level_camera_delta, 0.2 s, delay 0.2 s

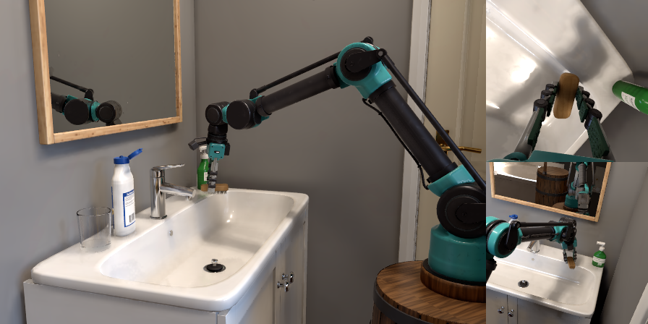R -112 332 1531, -14 97 20, -16 -22 96, 36. Camera 1228, 0 16 99, 100 0 0

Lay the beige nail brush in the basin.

R539547424499502500491
